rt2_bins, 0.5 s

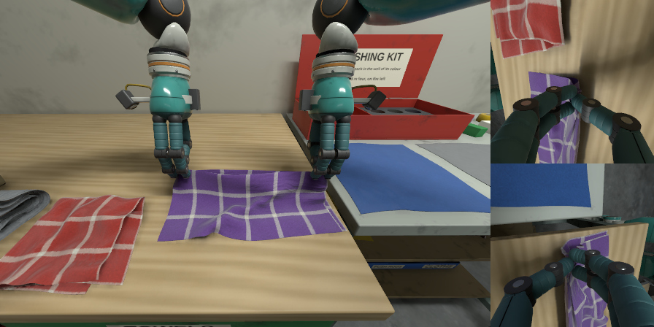R 452 -134 876, -30 0 -95, -95 -1 30, 0, tips 0 -7 144, 12 4 146, -12 6 146. L 454 116 877, -29 1 -96, 96 0 -29, 0, tips 0 8 144, 12 -3 146, -12 -4 146. Base. Head 0 33. Camera 197 0 1056, 84 0 -54, 0 -100 0

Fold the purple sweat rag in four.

0 145 128 111 128 121 128 255 128 128 128 128 128 128 128 128 128 145 128 111 128 122 128 255 128 128 128 128 128 128 128 128 128 128 128 128 128 128
